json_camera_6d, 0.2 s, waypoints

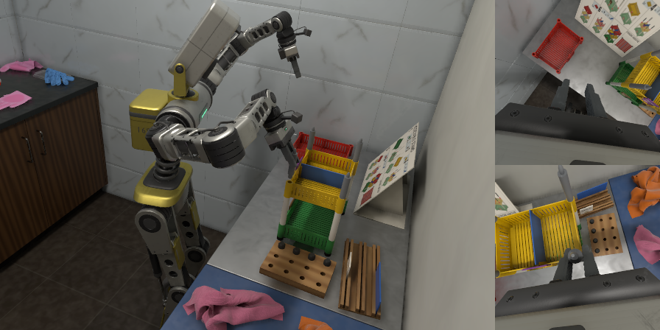R 144 -11 1231, 46 85 27, -38 46 -80, 19. L 197 -364 1579, 34 80 50, 3 52 -85, 30. Base. Camera 936, 9 -85 -52
{"right": {"position": [0.144, -0.011, 1.231], "rotation": [0.804, -0.269, -0.531, -0.377, 0.459, -0.804], "gripper": 0.019}, "left": {"position": [0.197, -0.364, 1.579], "rotation": [0.939, -0.306, -0.157, 0.028, 0.522, -0.852], "gripper": 0.030}, "base": [0.000, 0.000, 0.000]}

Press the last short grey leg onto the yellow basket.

{"right": {"position": [0.144, -0.004, 1.235], "rotation": [0.800, -0.269, -0.536, -0.385, 0.455, -0.803], "gripper": 0.000}, "left": {"position": [0.197, -0.364, 1.578], "rotation": [0.939, -0.304, -0.160, 0.023, 0.519, -0.854], "gripper": 0.030}, "base": [0.000, 0.000, 0.000]}
